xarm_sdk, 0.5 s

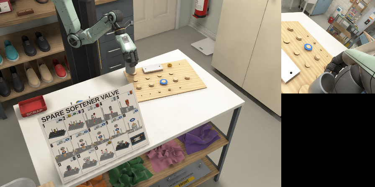R 234 453 112, 1 -1 -100, 75 67 0, 49, tips 19 21 148, 31 90 150, 8 90 149, -13 52 67. Base. Camera 1536 791 1042, -73 -16 -66, -20 98 -1
arm.set_servo_cartesian([234.0, 453.0, 111.5, 179.9, 0.6, 131.8])
arm.set_gripper_position(365)
arm.move_thumb(19.3, 21.3, 148.4)
arm.move_index(31.1, 89.6, 149.8)
arm.move_middle(7.8, 89.9, 149.5)
arm.move_ring(-13.3, 51.6, 67.2)
base.move(0.0, 0.0, 0.0)

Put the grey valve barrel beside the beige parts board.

arm.set_servo_cartesian([211.2, 462.3, 102.5, 180.0, 0.1, 132.3])
arm.set_gripper_position(256)
arm.move_thumb(20.8, 43.8, 143.7)
arm.move_index(29.7, 77.2, 147.8)
arm.move_middle(7.3, 78.4, 146.5)
